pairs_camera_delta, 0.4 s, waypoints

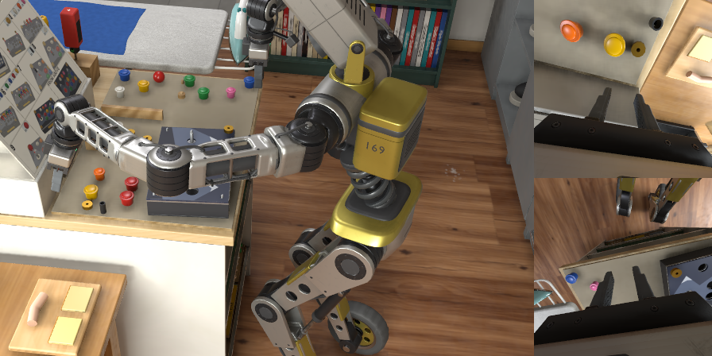R -21 -260 1929, -4 76 65, -9 65 -76, 34. L -482 3 1705, -31 70 64, -7 65 -76, 41. Base. Camera 2071, 4 -76 -65

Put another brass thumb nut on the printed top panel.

L: position x=+6 y=+3 z=+0 rotation rx=+0.6 ry=-7.2 rz=-8.3 grip=-2
